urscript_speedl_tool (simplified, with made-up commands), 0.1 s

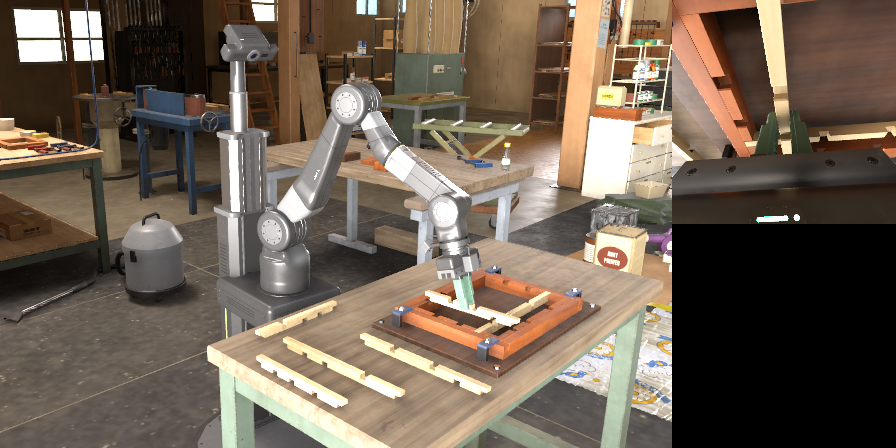R 310 604 1412, 22 95 -22, 70 0 71, 13. Base. Camera 670, 0 28 96, 100 -1 0

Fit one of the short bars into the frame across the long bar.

speedl(in_tool([0.007, 0.007, 0.023, 0.00, 0.00, 0.00]), a=5)
rq_move(255)
set_base([0.000, 0.000, 0.00])
